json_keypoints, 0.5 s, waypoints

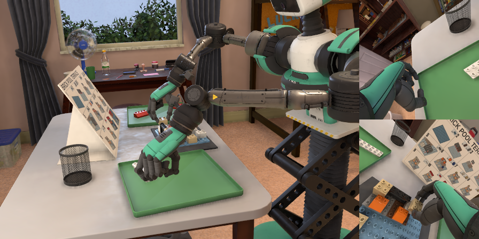R 559 -209 83, 0 -1 -100, 100 -1 0, 25, tips 15 25 124, 23 66 125, 5 65 125, -10 42 56, -22 42 51. L 680 243 71, 0 0 -100, -99 -13 0, 14, tips 17 -26 106, 17 -68 108, 6 -43 74, -10 -40 66, -21 -39 59. Base. Camera 830 967 459, -26 -92 -30, -96 29 -4
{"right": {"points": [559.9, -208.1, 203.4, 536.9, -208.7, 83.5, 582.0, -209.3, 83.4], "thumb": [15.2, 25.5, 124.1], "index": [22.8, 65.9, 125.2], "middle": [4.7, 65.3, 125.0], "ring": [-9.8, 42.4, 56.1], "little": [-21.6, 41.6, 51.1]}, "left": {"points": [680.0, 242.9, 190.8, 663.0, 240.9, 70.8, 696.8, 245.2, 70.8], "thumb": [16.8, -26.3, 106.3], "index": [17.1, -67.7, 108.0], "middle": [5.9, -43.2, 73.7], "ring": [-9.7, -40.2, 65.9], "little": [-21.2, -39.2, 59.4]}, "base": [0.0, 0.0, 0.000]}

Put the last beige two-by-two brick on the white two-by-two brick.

{"right": {"points": [562.1, -204.3, 202.6, 546.2, -203.1, 82.7, 576.8, -201.8, 82.5], "thumb": [18.2, 64.5, 107.1], "index": [20.6, 45.9, 118.1], "middle": [5.3, 46.3, 116.9], "ring": [-9.9, 42.5, 55.9], "little": [-21.3, 41.6, 51.0]}, "left": {"points": [680.3, 176.2, 179.0, 663.5, 174.2, 59.0, 697.0, 178.5, 59.0], "thumb": [16.7, -26.5, 106.6], "index": [16.7, -67.5, 108.3], "middle": [5.9, -43.2, 73.8], "ring": [-9.7, -40.3, 66.0], "little": [-21.0, -39.3, 59.5]}}
